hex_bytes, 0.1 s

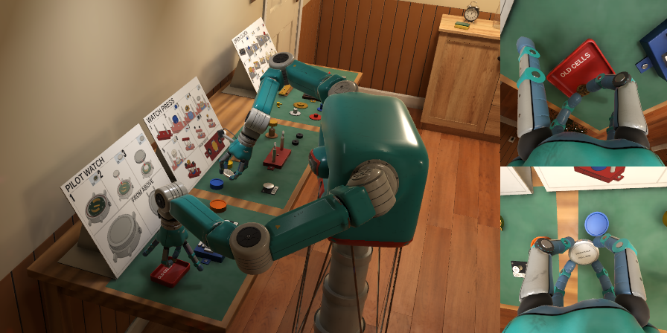R -17 1027 1744, -40 92 -1, 83 36 43, 41, tips 0 -27 124, 28 0 124, 0 28 123, -27 0 123. L -158 1058 1294, 0 100 0, 32 0 95, 15, tips 0 15 111, 83 0 119, 0 -14 111, -83 0 119. Base. Camera 1108, 3 50 87, 100 -5 0

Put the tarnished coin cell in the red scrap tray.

800800800800800800CA2800800800800800800800800800800800800800800800800800800FFF800800800800800800800800800800800800800800800
